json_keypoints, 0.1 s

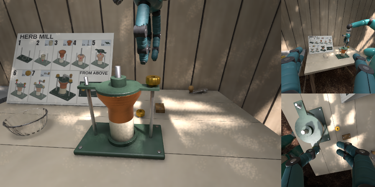R 448 -184 205, -1 0 -100, 74 -67 -1, 44, tips 0 -31 145, 12 30 147, -12 30 147. L 248 440 375, 68 -72 -11, -73 -69 0, 126, tips 0 75 145, 12 -74 147, -12 -74 147. Base. Head -26 23. Camera 191 -41 233, 83 -41 -39, -44 -90 0
{"right": {"points": [448.7, -184.6, 324.7, 424.1, -162.7, 205.0, 471.1, -205.5, 204.4], "thumb": [0.0, -31.0, 145.3], "index": [11.5, 29.8, 146.8], "middle": [-11.5, 29.6, 146.9]}, "left": {"points": [165.6, 526.4, 388.1, 194.4, 389.5, 375.1, 300.7, 489.7, 375.6], "thumb": [0.0, 75.1, 145.4], "index": [11.5, -74.1, 146.5], "middle": [-11.5, -74.1, 146.5]}, "base": [0.0, 0.0, 0.000], "head": [-0.457, 0.398]}

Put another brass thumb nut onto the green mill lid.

{"right": {"points": [463.6, -188.0, 319.8, 433.9, -175.0, 199.9, 492.2, -201.3, 199.7], "thumb": [0.0, -31.1, 145.3], "index": [11.5, 30.4, 146.7], "middle": [-11.5, 29.7, 146.9]}, "left": {"points": [165.4, 526.4, 388.3, 194.2, 389.5, 375.4, 300.5, 489.8, 376.0]}, "base": [0.1, 0.0, 0.000], "head": [-0.455, 0.398]}
